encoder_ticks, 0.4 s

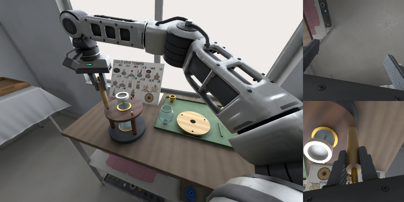R joints 111 11 -98 60 102 -95 75, 553 -65 269, 12 -6 -99, 44 90 0, 20. L joints 170 46 -128 91 -39 115 -121, 308 274 471, 0 -1 -100, -34 94 -1, 110. Torso joints 354. Base. Head -31 35. Camera 116 -45 465, 71 -42 -57, -51 -86 0
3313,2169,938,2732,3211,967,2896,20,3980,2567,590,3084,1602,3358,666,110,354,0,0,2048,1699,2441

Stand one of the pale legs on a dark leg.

3308,2171,937,2740,3208,973,2899,10,3980,2566,590,3083,1602,3358,666,110,354,0,0,2048,1699,2441
